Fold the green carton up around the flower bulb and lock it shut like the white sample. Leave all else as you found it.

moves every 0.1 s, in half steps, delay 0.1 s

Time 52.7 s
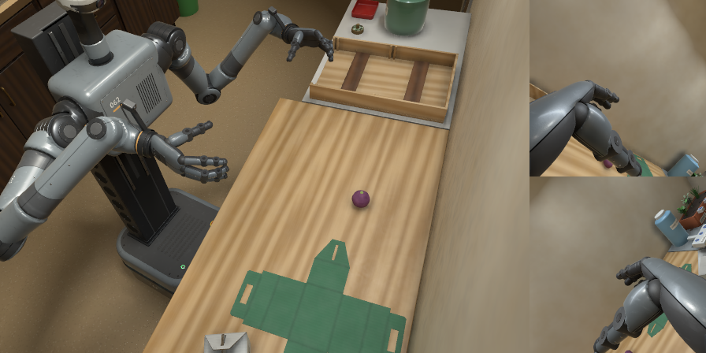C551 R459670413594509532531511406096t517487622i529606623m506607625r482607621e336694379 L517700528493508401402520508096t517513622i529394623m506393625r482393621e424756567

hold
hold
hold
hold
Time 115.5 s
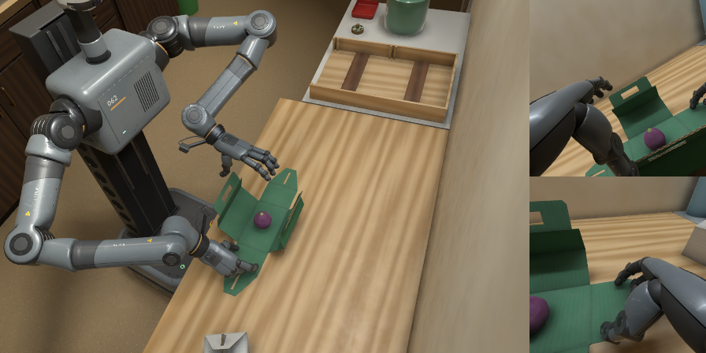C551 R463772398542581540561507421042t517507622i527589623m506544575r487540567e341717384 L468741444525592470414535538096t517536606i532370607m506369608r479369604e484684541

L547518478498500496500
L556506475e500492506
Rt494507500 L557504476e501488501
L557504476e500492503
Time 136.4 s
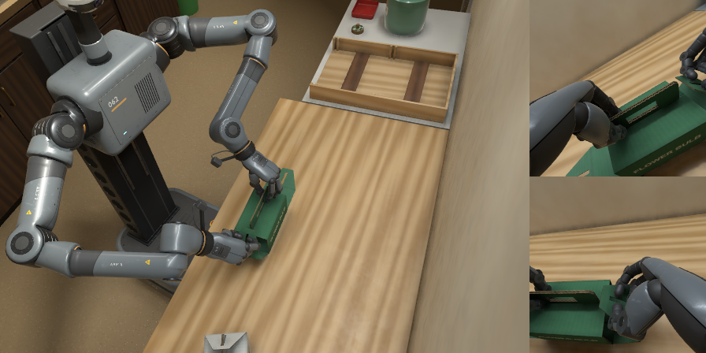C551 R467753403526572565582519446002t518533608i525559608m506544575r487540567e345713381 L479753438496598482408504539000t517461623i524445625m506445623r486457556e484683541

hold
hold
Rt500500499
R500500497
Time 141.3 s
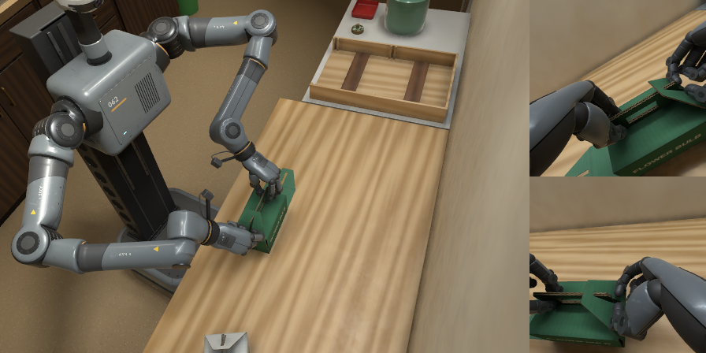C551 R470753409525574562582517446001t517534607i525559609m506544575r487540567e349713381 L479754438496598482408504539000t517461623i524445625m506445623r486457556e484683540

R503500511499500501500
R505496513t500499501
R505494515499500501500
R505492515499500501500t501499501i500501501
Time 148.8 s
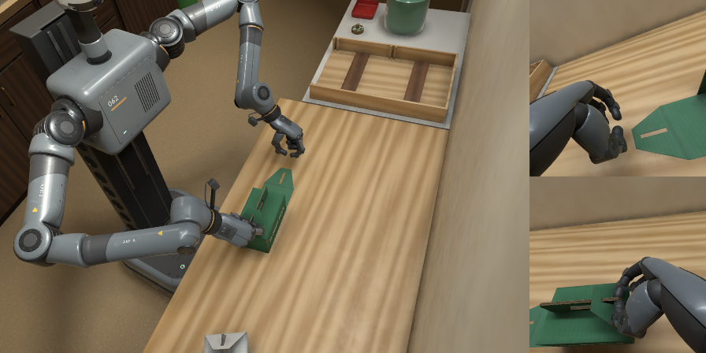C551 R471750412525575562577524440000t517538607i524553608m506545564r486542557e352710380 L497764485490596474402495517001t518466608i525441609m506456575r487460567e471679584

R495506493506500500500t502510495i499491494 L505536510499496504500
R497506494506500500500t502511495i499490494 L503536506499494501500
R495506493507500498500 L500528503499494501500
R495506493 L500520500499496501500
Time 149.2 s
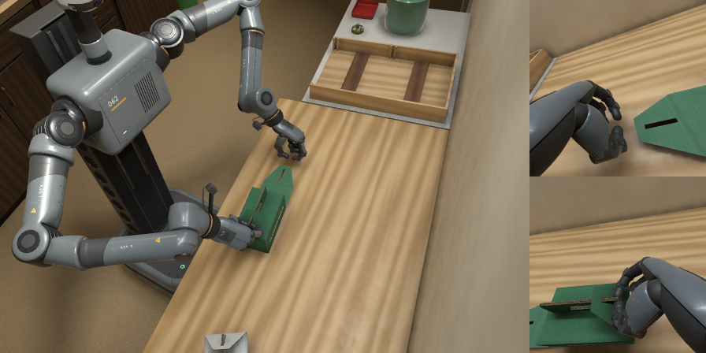C551 R470750411526571565577525441000t517538607i524553608m506545564r486542557e350711380 L498772487489596473401493514001t518466608i525441609m506456575r487460567e471682584

R497508494503500500500 L500510497499498501500
R499508499
hold
hold
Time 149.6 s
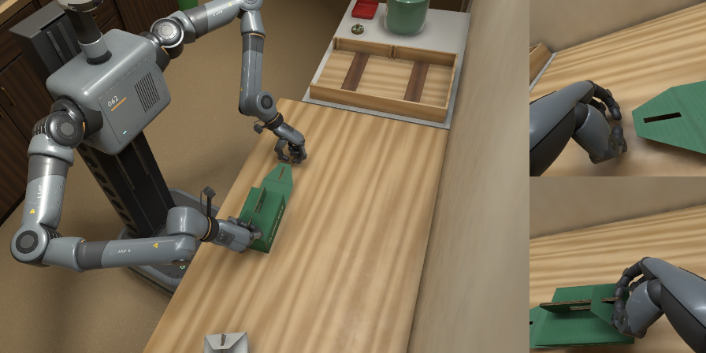C551 R470750410527569567577525442000t517538607i524553609m506545564r486542557e349711381 L498774487489595472401492512001t518466608i525441609m506456575r487460567e471684583

L488506489500498500500
L476512478
L479510475499498501500
L488504475496498502500
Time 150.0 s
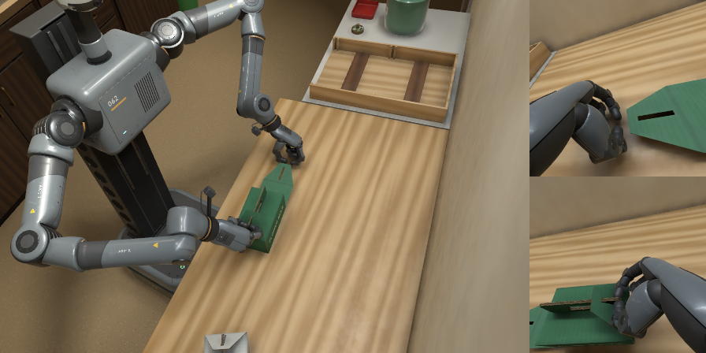C551 R470750410527569567577525442000t517538607i524553609m506545564r486542557e349711381 L495775485489595471401492511001t518466608i525441609m506456575r487460567e472686582

L492500476496500502500e512504484
L493498478496500502500
R499508501497500503500 L496488483492500503500
R500508503 L498478493487500505500
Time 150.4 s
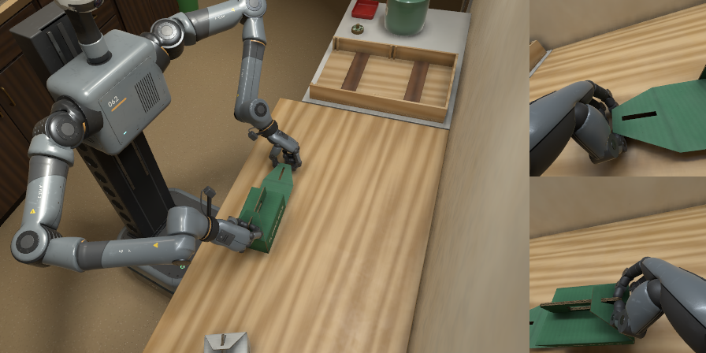C551 R470750410527569567577525442000t517538607i524553609m506545564r486542557e349712381 L493776480488594469401491510001t518466608i525441609m506456575r487460567e474687578

R500508506494500503500 L500472497485500505500
R500508506493500505500 L498470496485500505500
R502508504493500505500 L495464487483502506500
R502508504493500505500 L492454479483502506500
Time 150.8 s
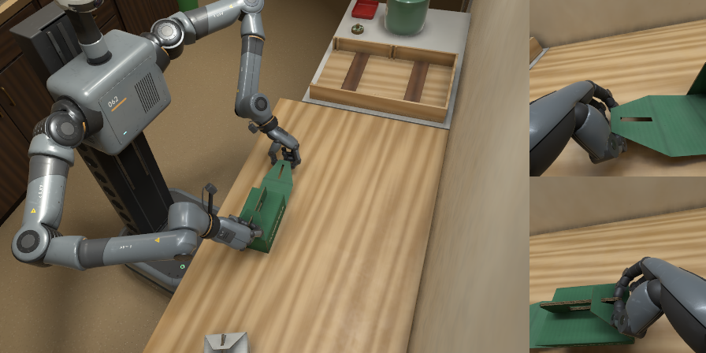C551 R470750411526572564577525441000t517538607i524553609m506545564r486542557e351711380 L492770478485590459401488511001t518466608i525441609m506456575r487460567e472685582

R500508506494500503500 L490450475483500506500
R500508506494500503500 L492452471483500506500
R500504503 L490456466485500505500t500501500
R500500503497500503500 L487460461489500503500e509490487
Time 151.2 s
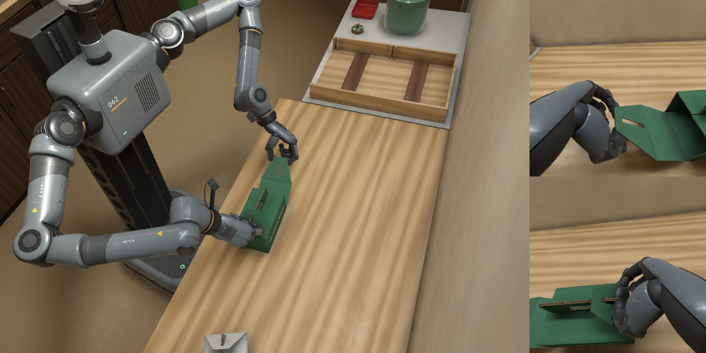C551 R471750412525575561576523440000t517538607i524553609m506545564r486542557e352710380 L490760473480583448402485513001t518466608i525441609m506456575r487460567e470682584

L483464457492500503500
Rt502509496i499491495r500501499 L484464455492500503500
R500500500t502505498i500495497m500500499 L483474457
Rt502504498 L484480455497500500500t499500500
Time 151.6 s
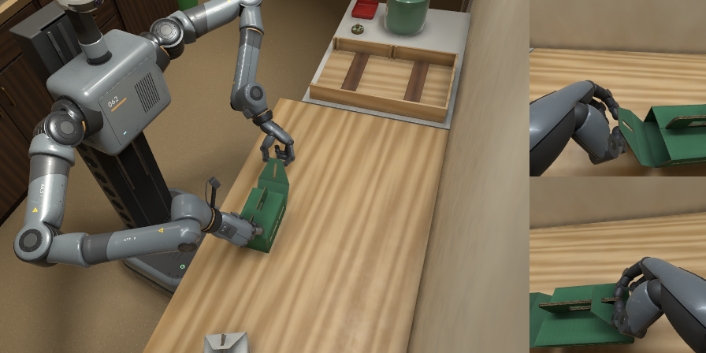C551 R471750412524576560576523439000t517538607i524553609m506545564r486543557e353709380 L487751464478578442402483514002t517467608i525441609m506456575r487460567e473681581

L485486454499500501500
L484486455499500501500t500499500
L483486454
L484486458497500500500t501500500e517502461
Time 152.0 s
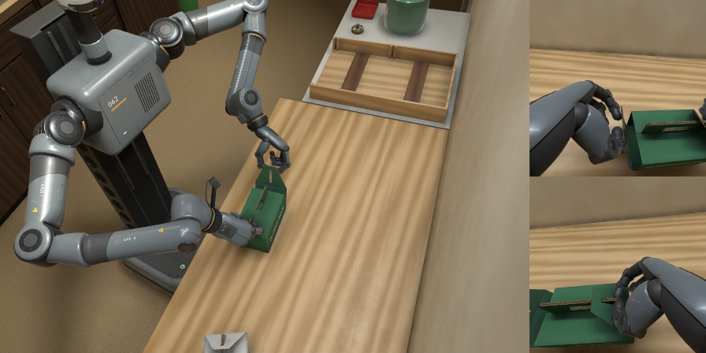C551 R471750412524576560576524439000t517538607i524553609m506545563r486543556e353709380 L483748454477577441403483515002t517467608i525441609m506456575r487460567e477683573

L490492475e510498477
hold
L500500500
hold
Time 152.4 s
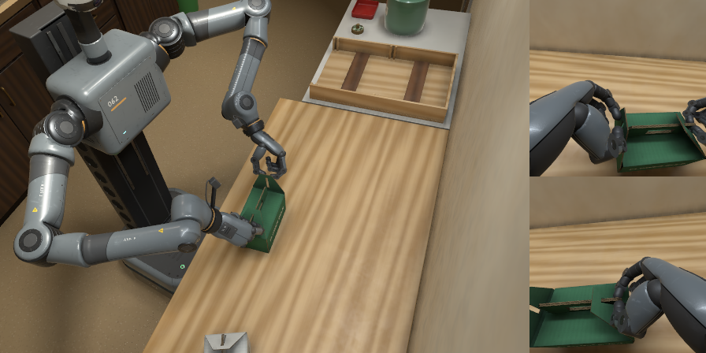C551 R471750412524576560576524439000t517538607i524553609m506545563r486543556e353709380 L481746448477577440403483515002t518467608i525441609m506456575r487460567e479684568

L499500499
L495502493
L495502487
L495502485
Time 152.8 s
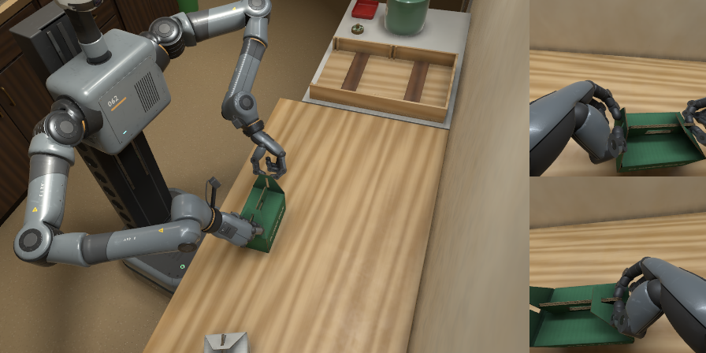C551 R471750412524576560576524439000t517538607i524553609m506545563r486543556e353709380 L481746448477577440403483515002t518467608i525441609m506456575r487460567e479684567

L495502485500498500500
L494504483
L492504482
L492506482
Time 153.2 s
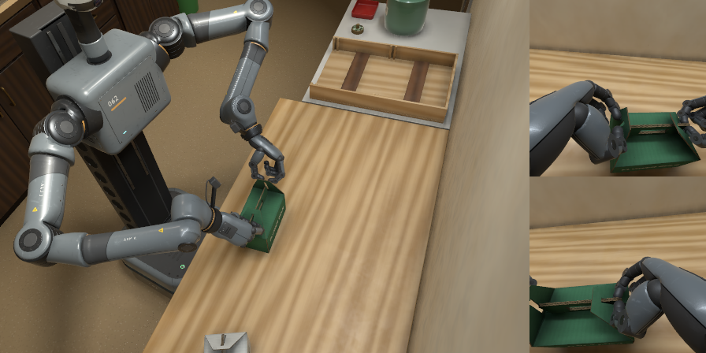C551 R471750412524576560576524439000t517538607i524553609m506545563r486543556e353709380 L480746444478577440402483514002t518467608i525441609m506456575r487460567e481686563

L494506483
L495506485i500499500
L495506487
L495508487
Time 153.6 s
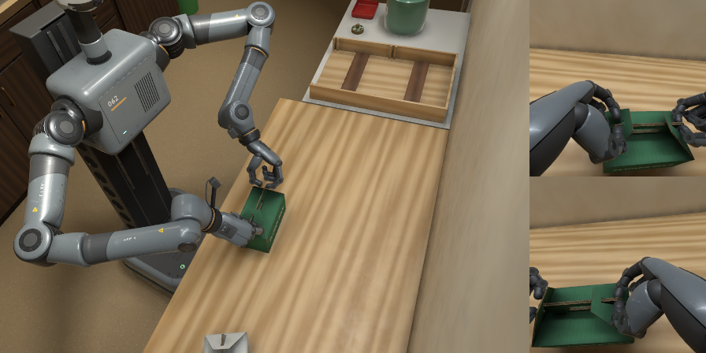C551 R471750412524576560576524439000t517538607i524553609m506545563r486543556e353709380 L478748441478577440403483514002t518467608i525441609m506456575r487460567e482688560

L497508489t499500500
L497508492i500501500
L498508493
L498508493
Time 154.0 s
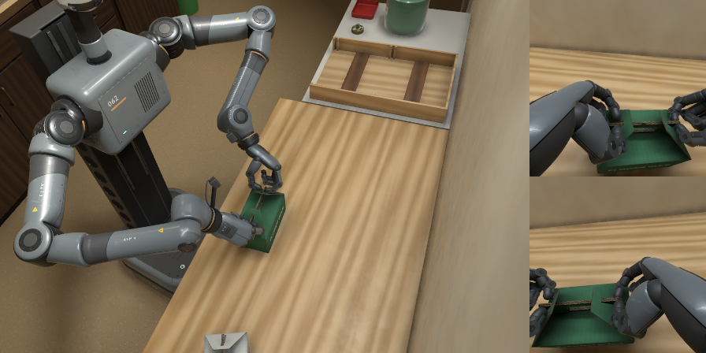C551 R471750412524576560576524439000t517538607i524553609m506545563r486543556e353709380 L477749438478577440402483514002t517466607i525440609m506456575r487460567e482690557

L497508494
Rt501505498 L498506496
Rt501506497i499494496 L498506496
Rt502507497i500493496 Lt500501502i500499501
Rt502508496i499492495
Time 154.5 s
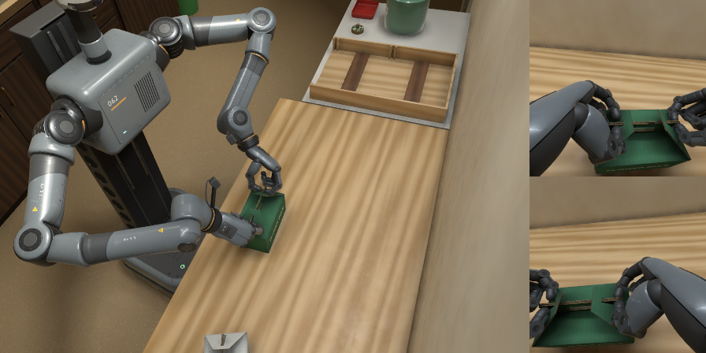C551 R471750412524576560576523439000t517538607i524553609m506545563r486543556e353709380 L477750438478577440402483514001t517467607i525441608m506456575r487460567e482690556

Rt502507497i500493496 Lt500504502i500496501
R500498500t501502499i500498499 Lt501511502i501489501
Rt500499500i500501500 L500502500t501520501i502481500
R500498500t500498500i500502500 L503492508501504501500t501521501i502480500
R500496500t500498500i500502500 L509478519500508500500t500517500i501485499e495472526
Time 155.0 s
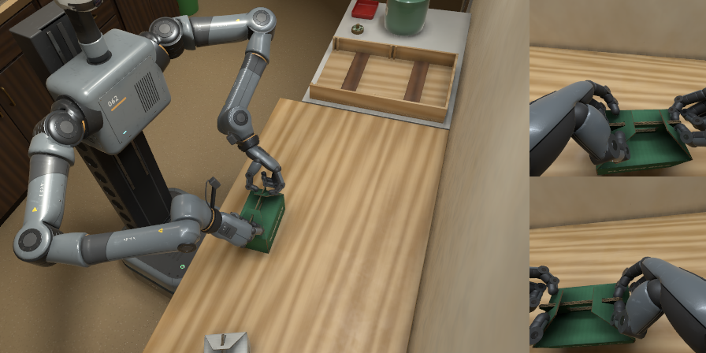C551 R471750412524576560576524439000t516537607i525554609m506545563r486543556e353709380 L477750438477577440403483515021t518479608i526427609m506456575r487460567e482690556

R499496499t500497500i500503500 L520454535500510500500t499503500i500498500e489450547
R498496496t500494500i500507500m500500502r500499502 L529438548500510500500t499496499i499505500e480442566
R492488488500506500500t500489501i501512500m500500506r500498506 L533430552500510500500t499494499i499507501e472440566
R485476478500512500500t501485500i502515500r500497506 L535432551501510499500e467442562
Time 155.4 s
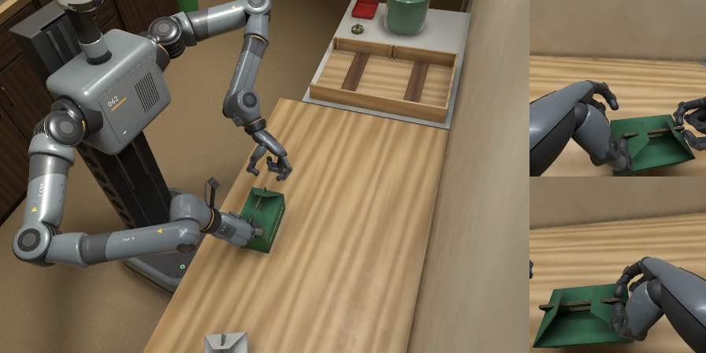C551 R470749411524576560576524439003t516532607i525560609m506545564r486543557e352708380 L482740446473577442404483521030t517485608i527422609m506456575r487460567e480681566

R471462460500514500500t501488501i501513500m500500506r500498506 L530442541501510499500t500498500e469452548
R460450446500512500500m500500505r500499505 L524456530500508500500e475462536
R451446441500512500500t500497500m500499505 L512474516500506500500e485480519
R448450441500514500500m500499504r500500502
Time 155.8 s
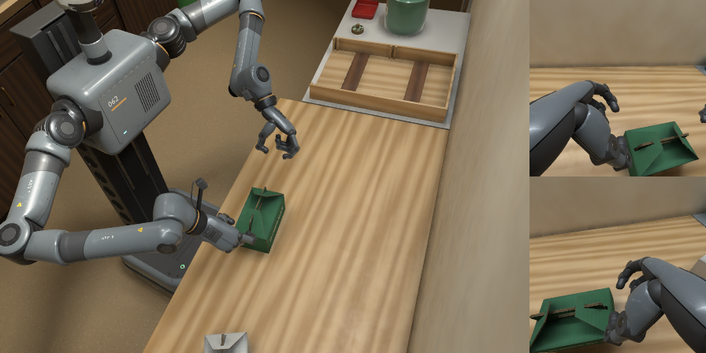C551 R463740402530576557569524432024t517519608i526574609m506544572r487540565e345702378 L489728454470577443405483527025t517482608i527425609m506456575r487460567e474671577

R455458451500514500500e449458505
R466468463500512500500m500500501r500500501
R479482481500508500500
hold
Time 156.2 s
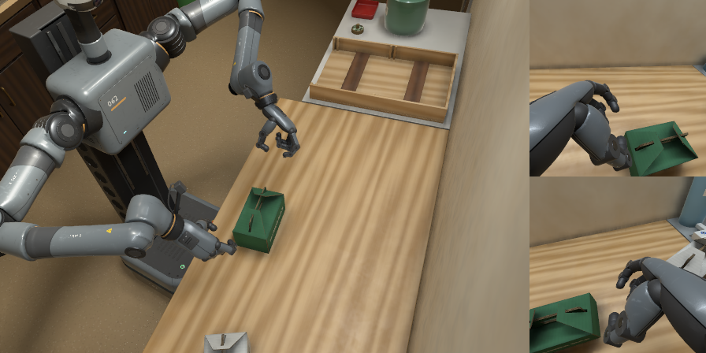C551 R455731392536576553562523425025t517518608i527575609m506544575r487540566e333692379 L488728454469577444406483528025t517482608i527425609m506456575r487460567e473670578

hold
hold
hold
hold
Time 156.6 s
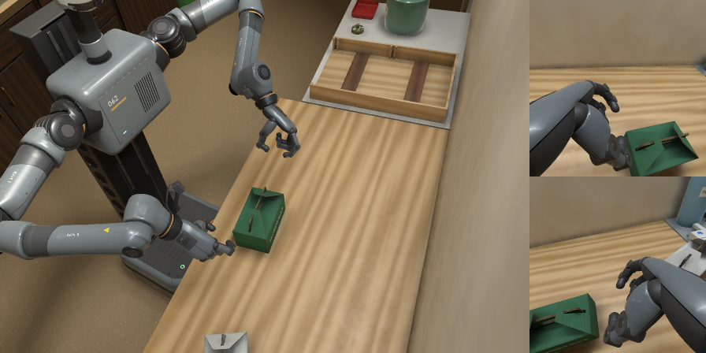C551 R454731392536576553562523425025t517518608i527575609m506544575r487540567e332691379 L489728454470577444405483528025t517482608i527425609m506456575r487460567e473670578

hold
hold
hold
hold
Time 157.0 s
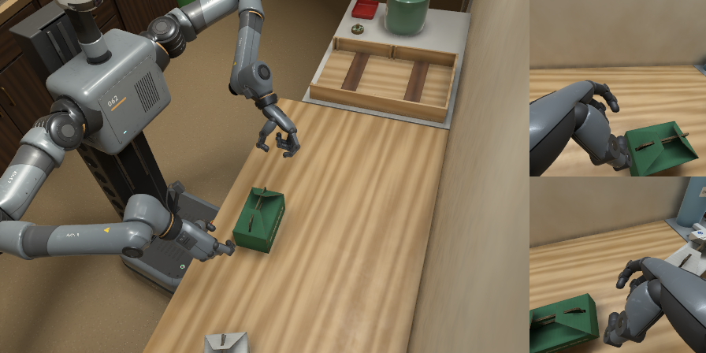C551 R454731392536576553562523425025t517518608i527575609m506544575r487540567e332691379 L489728454470577444405483528025t517482608i527425609m506456575r487460567e473670578

hold
hold
hold
hold
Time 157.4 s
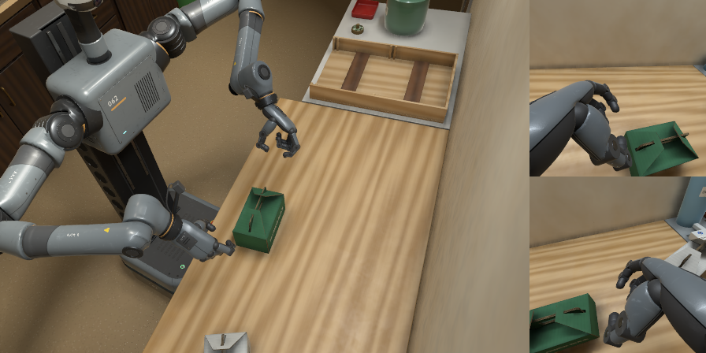C551 R454731392536576553562523425025t517518608i527575609m506544575r487540567e332691379 L489728454470577444405483528025t517482608i527425609m506456575r487460567e473670578

done
